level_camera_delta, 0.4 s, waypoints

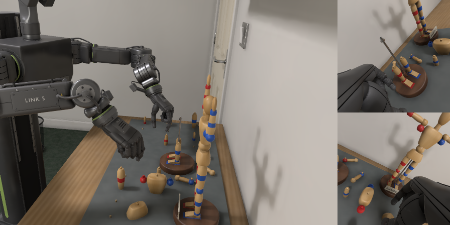R -76 388 638, 6 98 17, 94 0 -33, 16, tips 12 19 105, 12 59 105, 6 37 62, -9 34 55, -18 33 50. L -3 423 902, -7 98 -16, -88 1 47, 23, tips 13 -15 105, 13 -65 106, 5 -37 62, -8 -34 56, -18 -33 50. Base. Camera 538, 2 38 93, 100 -6 0

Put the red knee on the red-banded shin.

R500501500500500500501t500500500i500500500m500500500r500500500l501500500 L406558570500554501500t500500500i500500500m500500500r500500499l500500500 B500500500
